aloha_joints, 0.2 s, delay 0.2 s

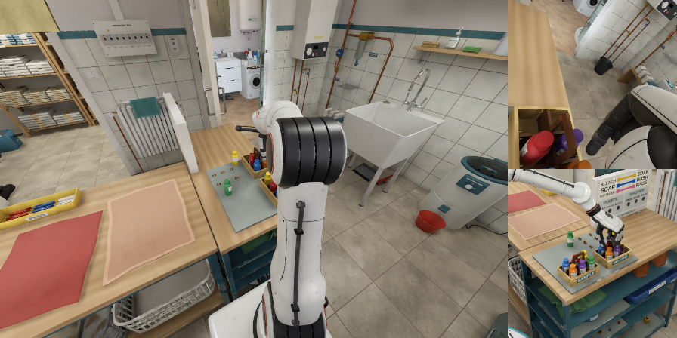R joints 23 15 99 -31 37 22, 653 -282 124, -1 -3 -100, 77 -64 1, 19, tips 21 38 176, 22 92 178, 9 63 92, -14 60 82, -31 58 74. Torso joints 474. Base. Camera 17 116 670, 67 -35 -65, -46 -89 0
[0.405, 0.262, 1.728, -0.547, 0.640, 0.384, 0.14, 0.021, 0.038, 0.176, 0.022, 0.092, 0.178, 0.009, 0.063, 0.092, -0.014, 0.060, 0.082, -0.031, 0.058, 0.074, 0.474, 0.000, 0.000, 0.000]

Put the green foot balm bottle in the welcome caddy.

[0.288, 0.087, 1.865, -0.718, 0.793, 0.618, 0.17, 0.021, 0.036, 0.176, 0.022, 0.097, 0.178, 0.009, 0.063, 0.102, -0.015, 0.057, 0.090, -0.030, 0.055, 0.083, 0.474, 0.000, 0.000, 0.000]
